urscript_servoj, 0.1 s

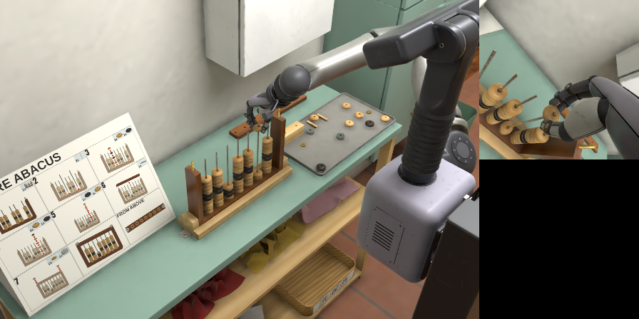R joints 129 38 59 115 -102 -63 79, 505 -55 208, 0 0 -100, 100 0 0, 21, tips 12 22 104, 19 55 105, 5 57 105, -9 35 50. Torso joints 722. Base. Camera -266 753 1086, 54 -52 -66, -69 -72 0
servoj([2.2495, 0.6664, 1.0312, 2.0016, -1.7824, -1.0917, 1.3802])
rq_move(188)
set_thumb([0.012, 0.022, 0.104])
set_index([0.019, 0.055, 0.105])
set_middle([0.005, 0.057, 0.105])
set_ring([-0.009, 0.035, 0.050])
set_torso([0.722])
set_base([0.000, 0.000, 0.0000])

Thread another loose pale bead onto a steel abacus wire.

servoj([2.2349, 0.6640, 1.0147, 2.0110, -1.8125, -1.0771, 1.4046])
rq_move(236)
set_thumb([0.013, 0.026, 0.103])
set_index([0.019, 0.054, 0.105])
set_middle([0.005, 0.054, 0.105])
set_base([0.000, 0.000, 0.0003])
